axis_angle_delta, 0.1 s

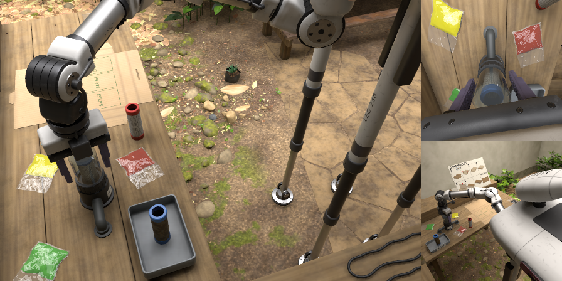R 793 229 896, 0 0 -100, -95 -30 0, 66. Camera 659 752 1517, -14 -65 -75, -98 21 0

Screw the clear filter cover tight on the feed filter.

position: 0.0 0.0 0.0; rotation: 0.01 -0.01 -1.00 1.1
